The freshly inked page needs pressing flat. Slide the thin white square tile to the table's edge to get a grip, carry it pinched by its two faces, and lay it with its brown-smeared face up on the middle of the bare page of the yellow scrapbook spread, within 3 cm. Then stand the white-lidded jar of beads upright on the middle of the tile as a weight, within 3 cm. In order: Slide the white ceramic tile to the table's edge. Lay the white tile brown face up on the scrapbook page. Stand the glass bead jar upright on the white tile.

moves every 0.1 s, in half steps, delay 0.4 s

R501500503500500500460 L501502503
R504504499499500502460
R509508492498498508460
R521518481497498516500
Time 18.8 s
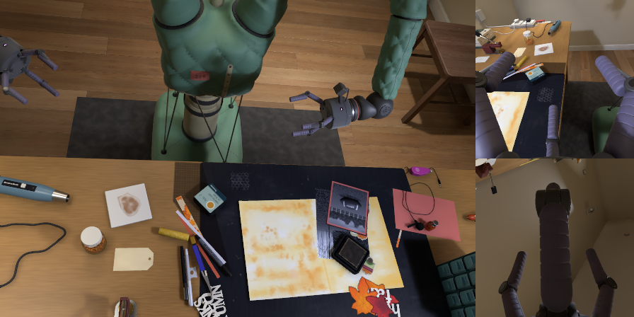C560 R422688387583515446553511584102e412616464 L575699391404515478474465590102e623619454

R531530468496496526500
R543538457495494536462
R549544451493494542500
R554546448492492544500
R557548447492492544500
R558550445492492546500
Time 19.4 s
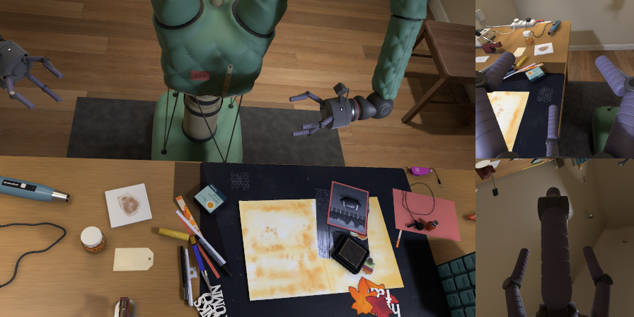C560 R425691384582520447551516585085e413615462 L575699391404515478474465590102e623619454

R558550445492494546500
R559550446492494546500
R559552446492494546500
R559550446492492546500
R558550445492492546500
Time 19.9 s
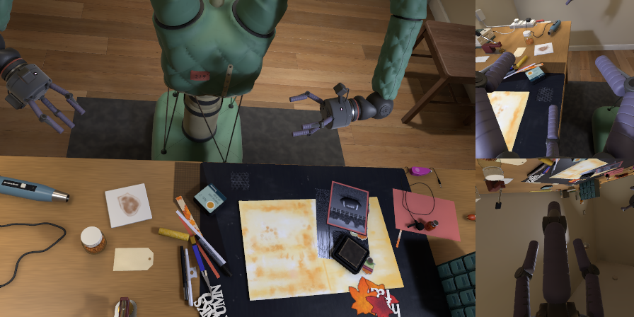C560 R436701373576542450538535586061e419613457 L575699391404515478474465590102e623619454

R559550447492494546500
R559552447492494546500 L499500502
R559554446492494546500
R561556446492492546500
R561556446490492545500
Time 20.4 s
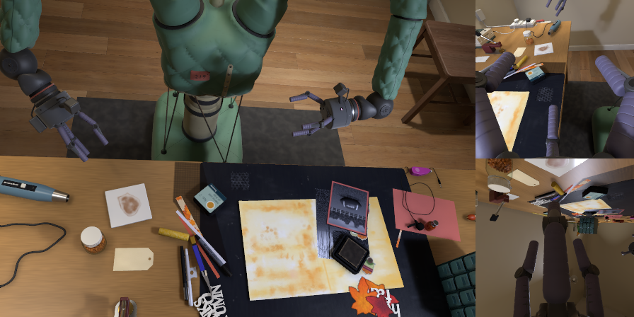C560 R449711360561562451519549585061e427612450 L575699391404515478474465590102e623619454

R561558448490494545500
R553562452491494541500
R544566460493494535500
R531572468495496530500
R522578478495496523500
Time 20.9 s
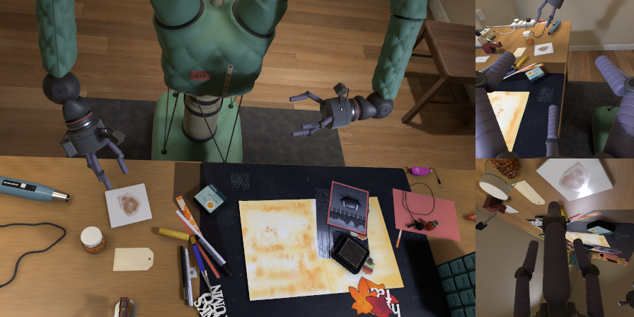C560 R462723348540576449496557582061e436615441 L575699391404515478474465590102e623619454

R513570485496498518500
R507554492496498511500
R503534497
hold
hold
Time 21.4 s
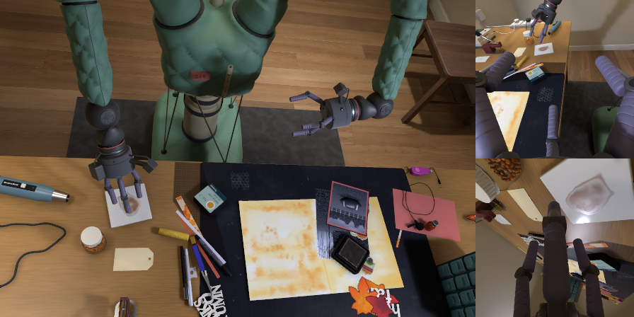C560 R471737340522582447478557579061e445622428 L575699391404515477474465590102e623619454

hold
hold
hold
hold
hold
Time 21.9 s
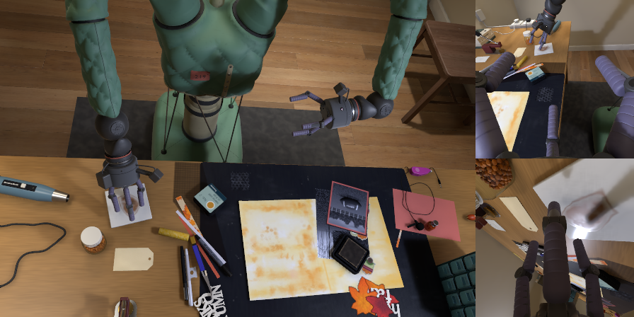C560 R472744338518582446474557578061e447628426 L575699391404515478474465590102e623619454

R498504506
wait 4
R499508504
R499516504
R497522503
R497524501
R497524503
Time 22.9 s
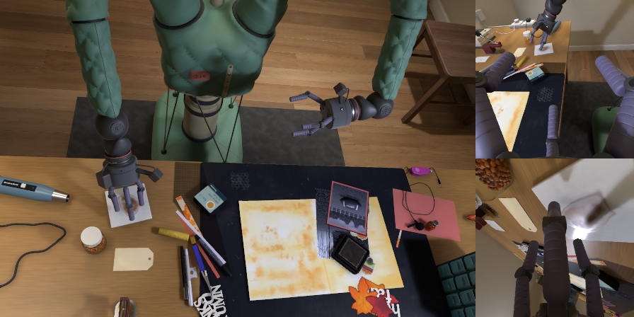C560 R472744338518582446474557578061e447628426 L575699391404515478474465590102e623619454

R497524503
R497526503
hold
R498522508501500503500
R497518516501502503500
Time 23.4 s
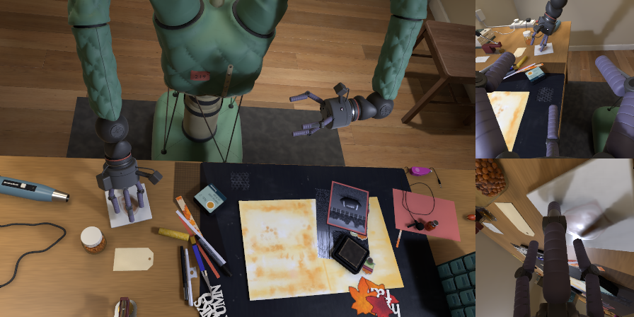C560 R471748338518582446474557578061e447632427 L575699391404515478474465590102e623619454

R497516528501504503500
R494514546501508503500
R496514560502510501500
R495514568502512501500
R496514570502512501500
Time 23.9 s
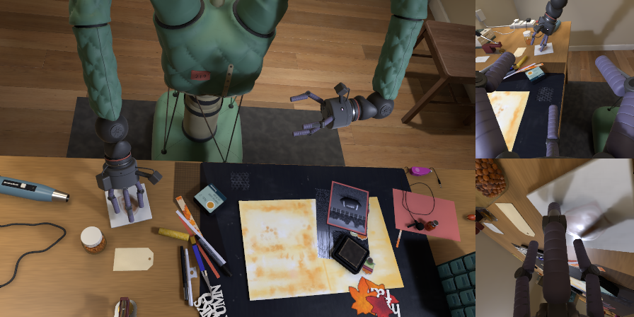C560 R471748338518582445475558578061e447632427 L575699391404515478474465590102e623619454

R496514572502514501500
R496514572503514499500
R496514570503514499500
R496516570503514499500
R496516570503514499500
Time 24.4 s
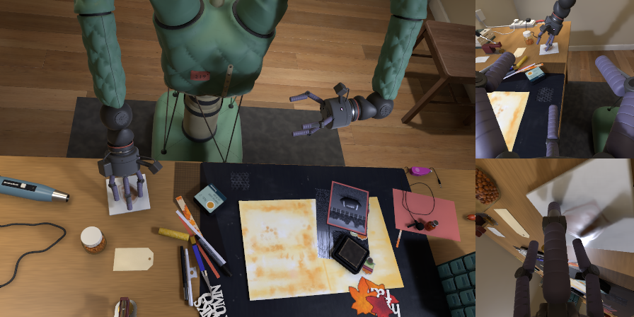C560 R469748348513582444480558579061e448631437 L575699391404515478474465590102e623619454

R494516570503512499500
R494516570503512499500
R495514561503510499500
R499514550504508499500
R500514534504506499500
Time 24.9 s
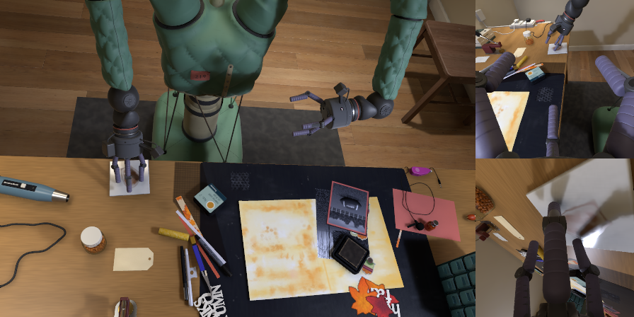C560 R468748361507581442488558581061e450630448 L575699391404515478474465590102e623619454

hold
hold
hold
R499502508498500499500
R501500517494498498500e503502528
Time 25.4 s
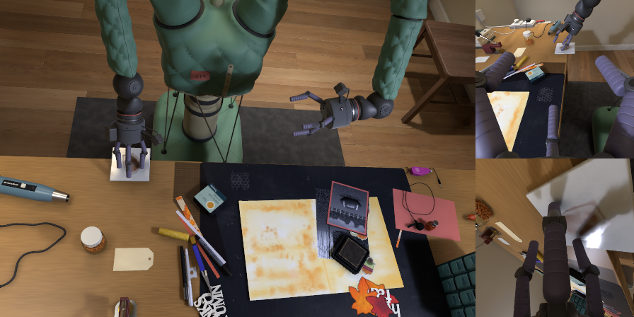C560 R467748371503582442494558581061e451628455 L575699391404515478474465590102e623619454

R500492527485498500500e510510554
R497486537477498499500e510510568
R492482544469500498500e505506569
R494486553463500497500e494502546
R496490558459498495500e485502529
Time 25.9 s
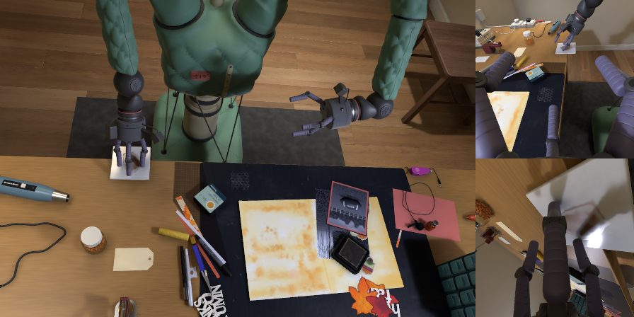C560 R467747372504581441495559580061e451628457 L575699391404515478474465590102e623619454

R497492560455498496500e477508512
R497490562455498496500e471518499
R496492564455498496500e466530493
R496498560455500496500e458546480
R495506555455500496500e448566471
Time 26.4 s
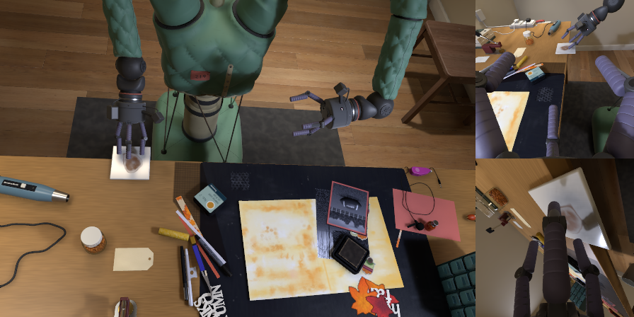C560 R466744382505564423495577564061e451629468 L575699391404515478474465590102e623619454

R494520546457500497500e441594462
R493532540457500497500e440616466
R495544530457502497500e443634467 Le497500501
R495552522459502497500e455644475 Le497500501
R498552508463502497500e469634478 Le497500501
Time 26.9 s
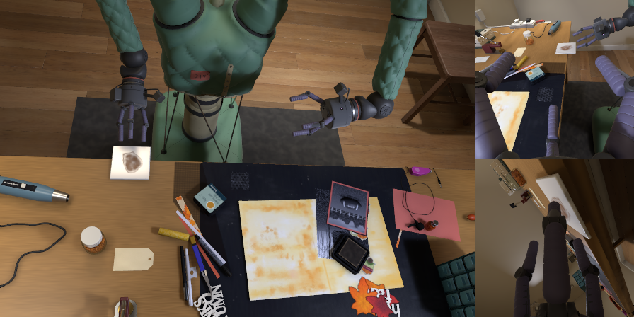C560 R465744395507536407497593536061e443636466 L575699391404515478474465590102e623619454

R501546492469500498500e484614472
R502532473477500499500e493578462
R503518459e499544451
R503508451e506516449
R504502449
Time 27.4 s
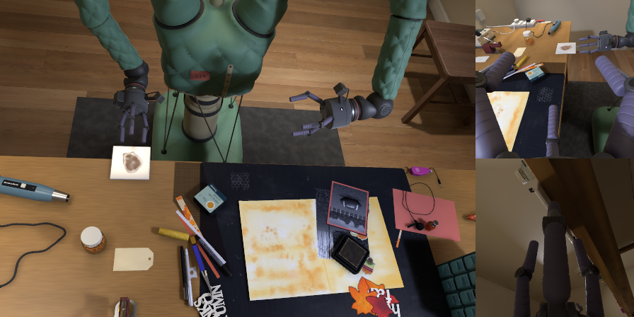C560 R464753399507508401500600508061e432664460 L575699391404515477474465590102e623619454

R504500455
R503498465
R500500479
hold
R499502497
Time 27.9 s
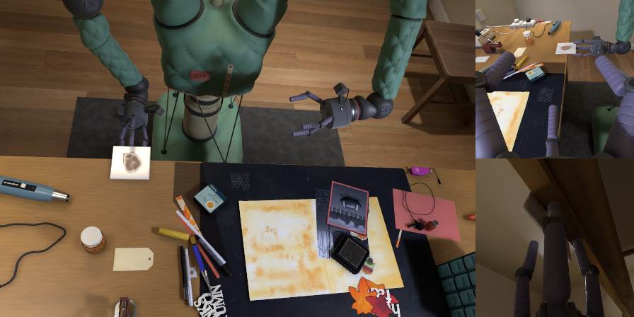C560 R465756390508500400500600500061e432674451 L575699391404515478474465590102e623619454

hold
hold
hold
R499502502500500500460
R499502502500500500460
R499502502500500500460
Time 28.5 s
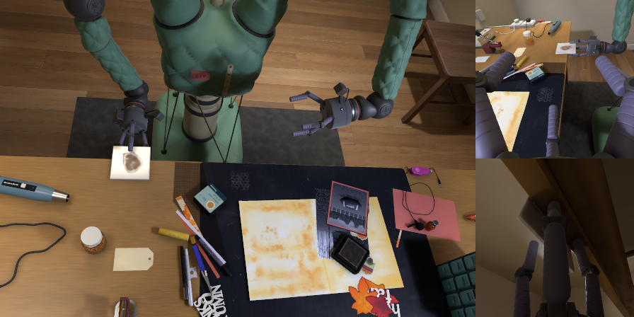C560 R465755386507500400500600500061e434673448 L575699391404515478474465590102e623619454

hold
R499502502498500499460
R499500502498500499465
hold
hold
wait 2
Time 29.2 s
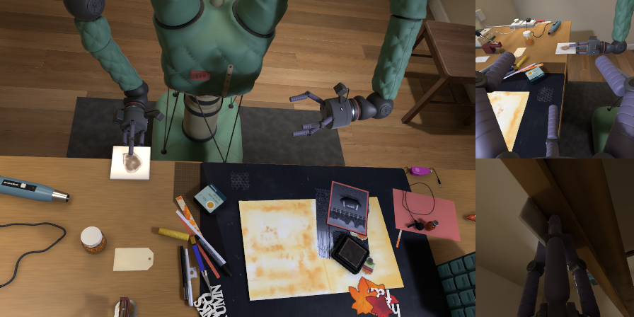C560 R465755386507500400500600500015e434673448 L575699391404515478474465590102e623619454

R501496503
R501486503
R502468501
R505448497502500501500
R520434490504496501500
R537424483506494502500
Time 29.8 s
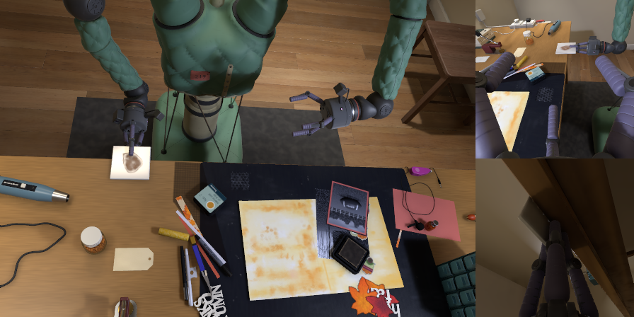C560 R466755386507500400500600500011e434673448 L575699391404515478474465590102e623619454

R560422469510490503500
R579422458513488504500
R591422452517486506500
R598426451517484506500
R604434450517484506500
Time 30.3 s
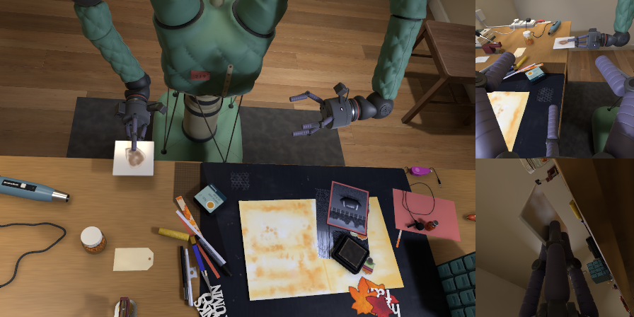C560 R470743384509503400499600503011e436661448 L575699391404515478474465590102e623619454

R608446446517484506500
R613462442518484504500
R616476441516486503500
R618488439516486503500
R623496439515486505500
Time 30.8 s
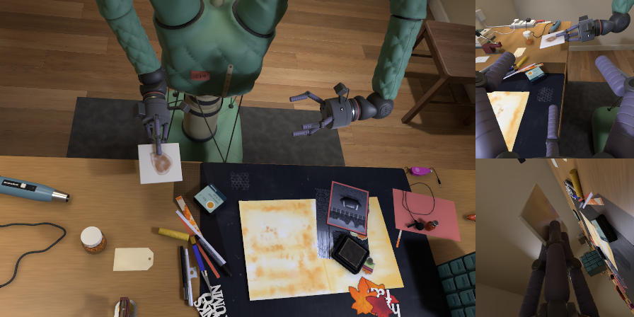C560 R492726372520518404494598517011e453634444 L575699391404515478474465590102e623619454

R621498436513488504500
R621500436513488504500
R621500436514488502500
R621500436516486503500
R619502437514488502500
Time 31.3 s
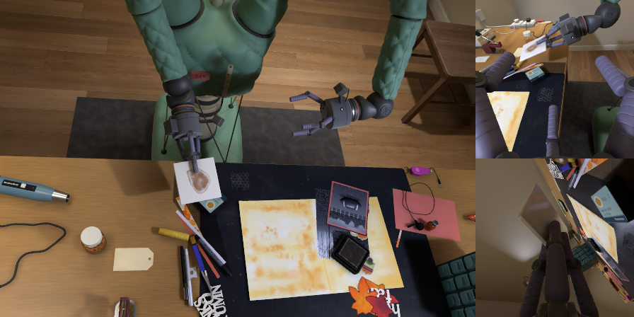C560 R515723359528529408489596527011e465628440 L575699391404515477474465590102e623619454

R614508440513488504500
R609520443511490504500
R602532444508492502500
R592544450506494502500
R584554454504496501500
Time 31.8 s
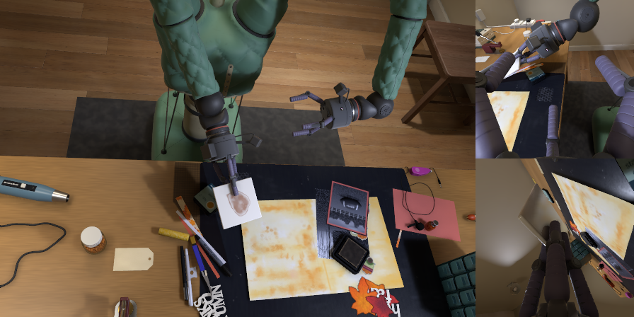C560 R541723346534540415484592536011e480629434 L575699391404515477473465590102e623619454

R577560456504496501500
R575562457
R560558463502498501500
R545552472
R526542483
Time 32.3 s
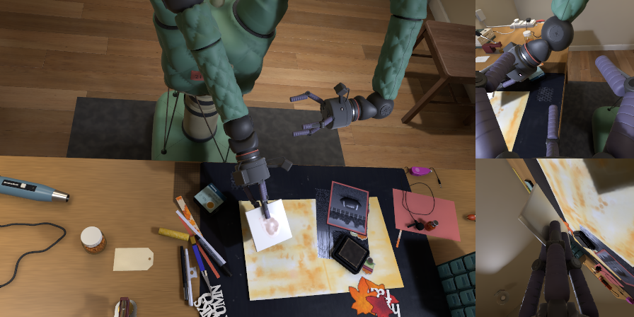C560 R562731334538546420480589541011e495638426 L575699391404515477473465590102e623619454

R511532491
R501522496
R497514497
R496508499
hold
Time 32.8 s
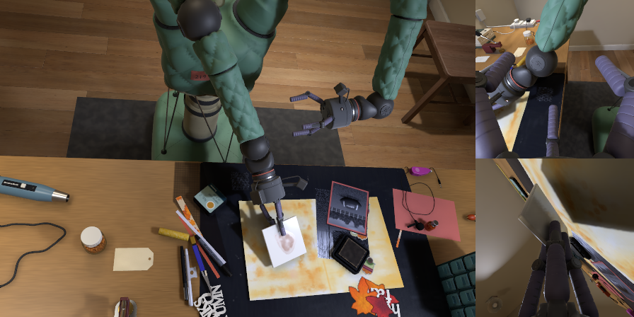C560 R574742328538548421479588543011e505652421 L575699391404515477474465590102e623619454

hold
hold
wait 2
R497498501
hold
R496498501
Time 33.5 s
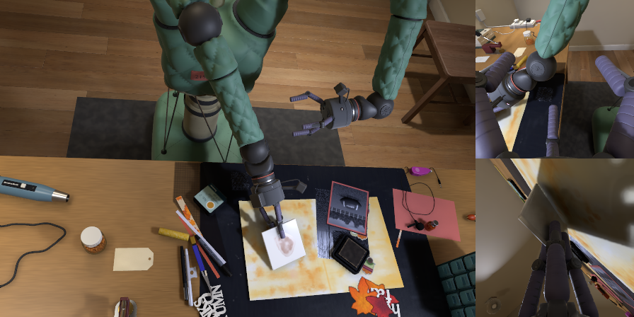C560 R574744327538547421479588542011e506655420 L575699391404515478474465590102e623619454

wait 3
R499500502500500500540
R499500502500500500540
R499500502501500498540
R497500501501500498540
R497498501500500500540
R497500501500500500535
R499500502
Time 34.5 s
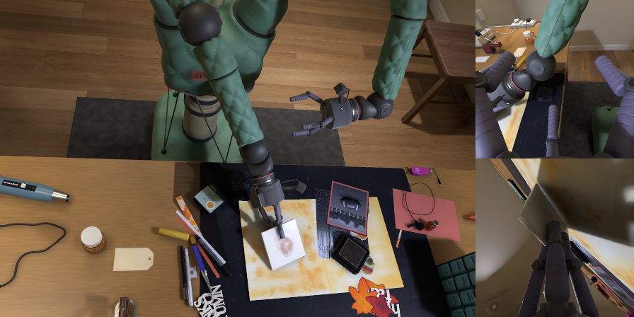C560 R574744327538548421479588543011e506655420 L575699391404515478474465590102e623619454

hold
hold
R496504505504500501500
R494508511509500505500
R491512516516500509500
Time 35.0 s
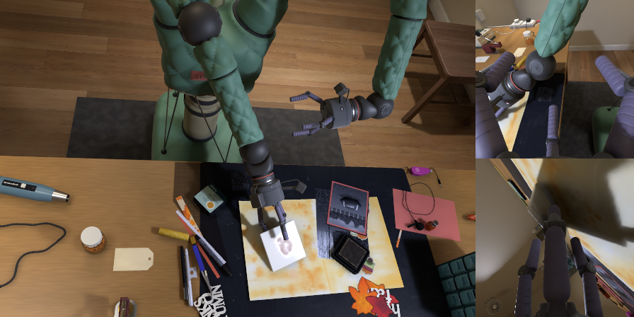C560 R574744327538548421479588543054e506655420 L575699391404515478474465590102e623619454

R489514522522500511500
R488512524524500512500
R488508525522498509500
R488504525520498509500
R485502527518500508500
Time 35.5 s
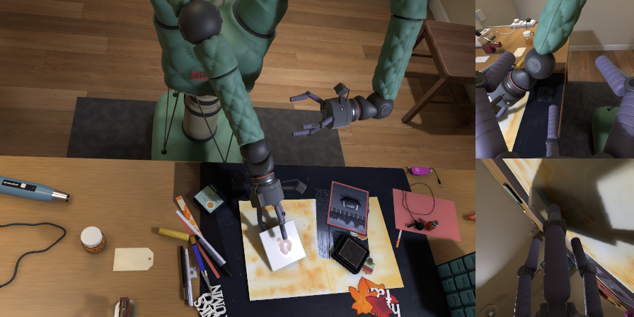C560 R573745329537554424476584548053e506654420 L575699391404515478474465590102e623619454

R485494529520500511500
R484484531520500511500
R485462527520500511500
R487446527520500511500
R488440524520500509500
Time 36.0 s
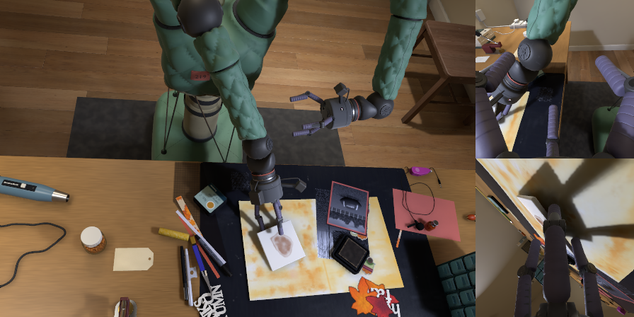C560 R571747334533567434470574560053e506647418 L575699391404515478474465590102e623619454

R491446520517500507500
R493462515511500506500
hold
hold
hold
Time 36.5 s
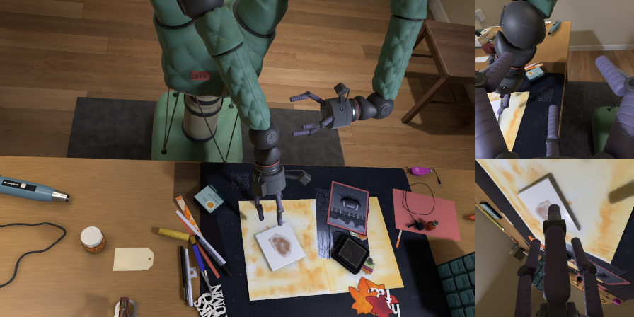C560 R568737338527578444465562570053e505633417 L575699391404515478474465590102e623619454

hold
R489494501501502498540
R477486499501504498540
R455470496500508500540
R435458494502512501540
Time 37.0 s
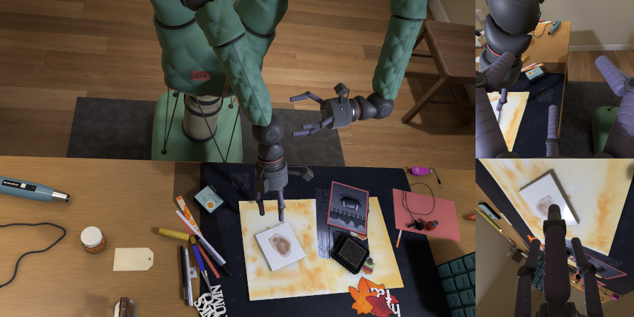C560 R568734340526581447464559572053e504628418 L575699391404515478474465590102e623619454

R413450491502516501532
R397450488502518501500
R385460486502520501500
R377472486500520500500
R368486485502520501500
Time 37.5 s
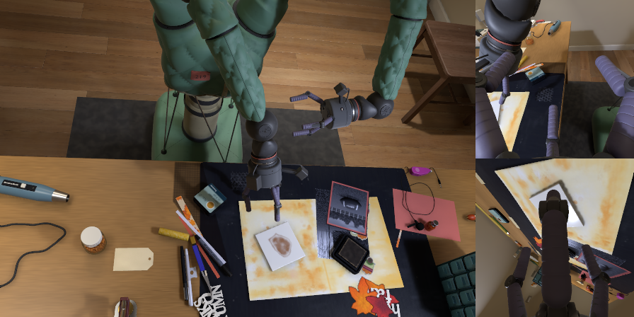C560 R561728339523581446468559574094e500624419 L575699391404515478474465590102e623619454

R364494486502520501500
R363498483502520501500
R362502485502520501500
R364502484500520500500
R366502484502518501500
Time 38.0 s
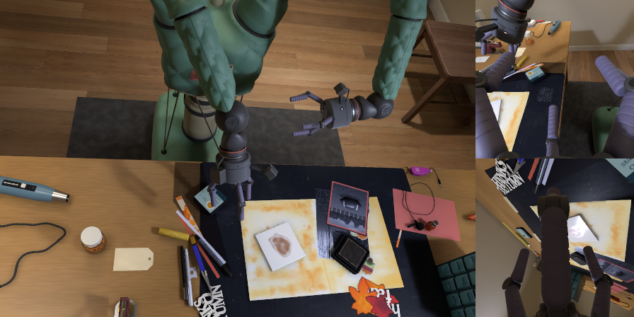C560 R536721335515582444479558579097e486616421 L575699391404515478474465590102e623619454

R366502484502518501500
R364500484502520501500
R364502486499520502500
R364502484499520502500
R364504484501520503500
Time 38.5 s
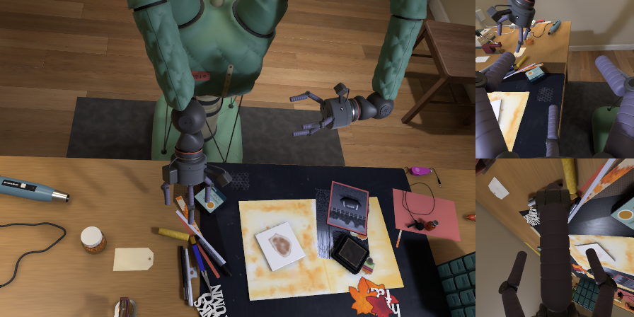C560 R507721331508582444490557582102e471614422 L575699391404515478474465590102e623619454

R369508483502520501500
R378518486502518501500
R389526487500514500500
R404534490500512500500
R421536491500510500500
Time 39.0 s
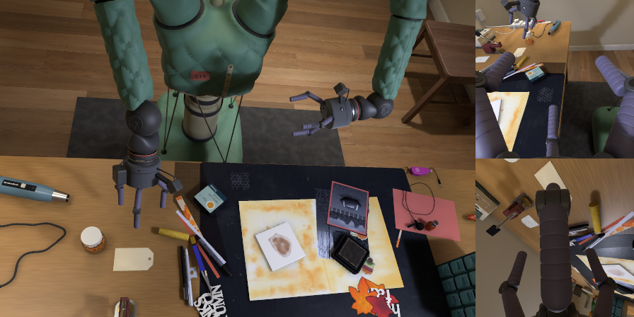C560 R476722327498583444503556583102e455615424 L575699391404515478474465590102e623619454

R445532495
R463522497499504502500
R479514500
hold
hold
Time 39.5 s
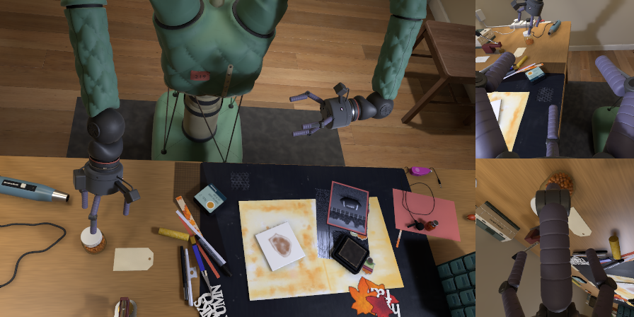C560 R457727324494583445510555583102e448619423 L575699391404515478474465590102e623619454

hold
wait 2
R501502503
R503502503
hold
hold
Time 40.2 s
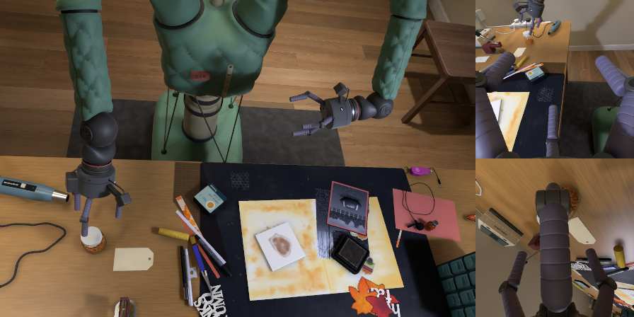C560 R454729324493583445510556582102e447621422 L575699391404515478474465590102e623619454

hold
R498508499
R498518493
R495532484
R493542477
R492546472500502500500
R494546473
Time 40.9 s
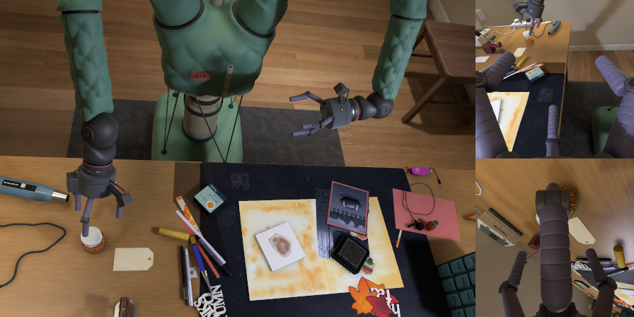C560 R454730323493583445510556582102e447622422 L575699391404515478474465590102e623619454

R494536479
R496528486
R498516493
hold
hold
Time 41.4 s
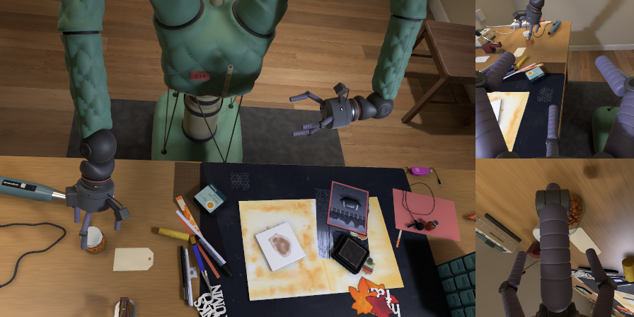C560 R453739318492583445511555583102e447629417 L575699391404515477474465590102e623619454

hold
R501502503498500499460
R501500503500500500460
R499500502500500500460
hold
hold
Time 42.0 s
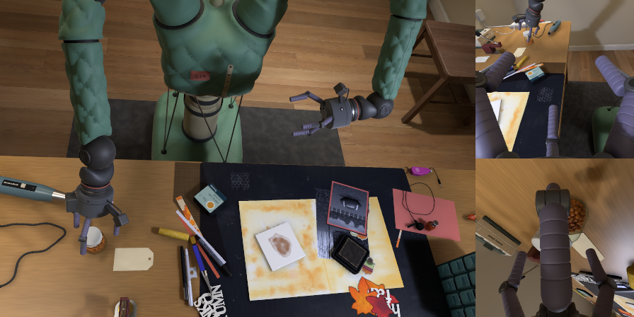C560 R452741316492583445511555582102e447633415 L575699391404515478474465590102e623619454

R501502504500500500468
hold
hold
hold
hold
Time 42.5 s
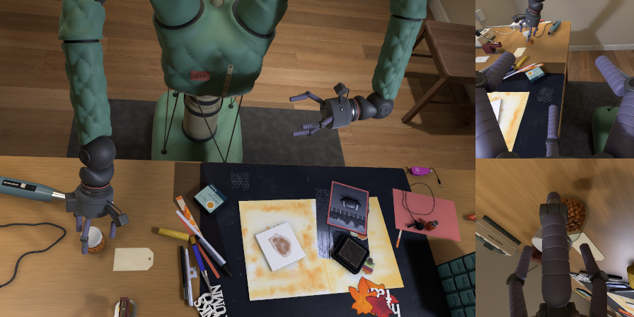C560 R452741316492583445511555582064e447633415 L575699391404515478474465590102e623619454

R499502502
hold
hold
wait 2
R499492502498500499494
R501482503
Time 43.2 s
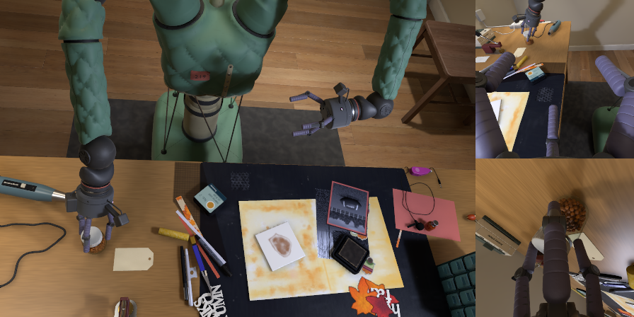C560 R452741316492583445511555583061e447633415 L575699391404515478474465590102e623619454

R510462503498498499500
R523446505500496500500
R545434504500492500500
R568430505500488500500
R596440508500484500505
R615450508500482500500
R631470511500482500500
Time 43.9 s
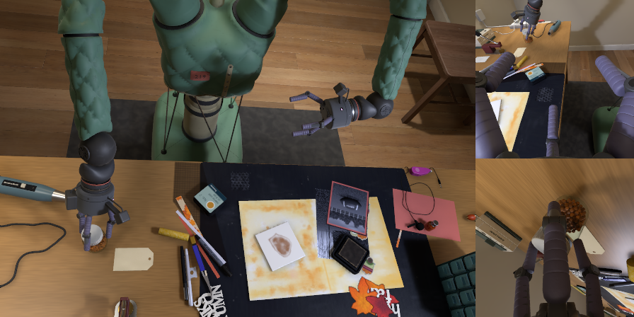C560 R454736316493583445510556582061e448629416 L575699391404515478474465590102e623619454

R637482511500480500500
R639494511500480500500
R639498511500480500500
R637500511500482500500
R637500511499482497500
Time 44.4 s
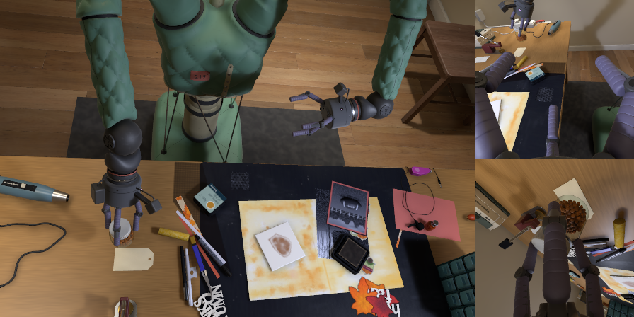C560 R474724317499583444501556583061e456621419 L575699391404515478474465590102e623619454

R639502511499482497500
R642500510499480497500
R642502510500480500500
R642500510500480500500
R639500511500480500500
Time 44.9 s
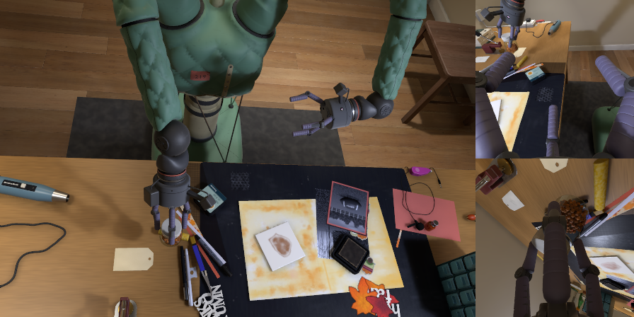C560 R503723319506583445489555583061e470621417 L575699391404515478474465590102e623619454

R637500511498480499500
R635502512498482499500
R631508511498482499500
R625518511501484498500
R617530508501484498500
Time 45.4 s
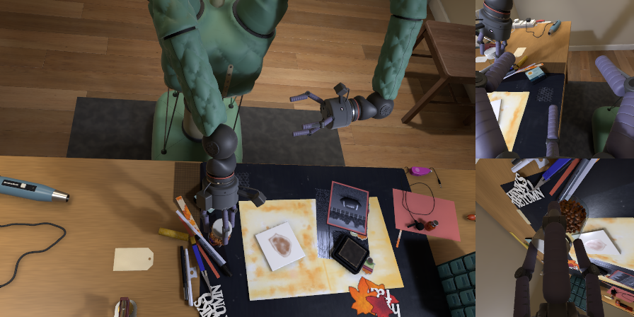C560 R534723320514583447478555580061e486625415 L575699391404515478474465590102e623619454

R604544508501486498500
R590556508498488499500
R567556507498492499500
R549552505498494499500
R526540504
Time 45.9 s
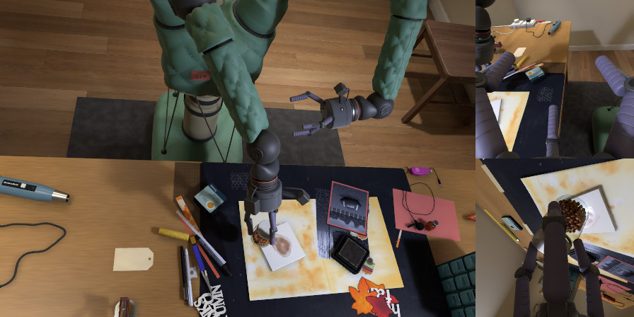C560 R562726322521583449468555577061e502633414 L575699391404515477474465590102e623619454

R513532504
R503520503
R499512502
R497506501
R497504503
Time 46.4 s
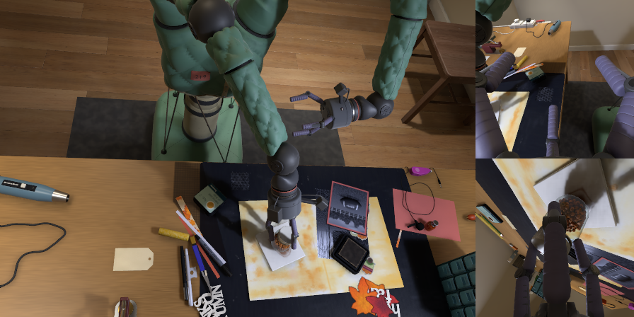C560 R576737323524583450463555575061e512645413 L575699391404515478474465590102e623619454

hold
hold
R497504503500500500540
R497504503500500500540
R497504503500500500540
R499502504500500500540
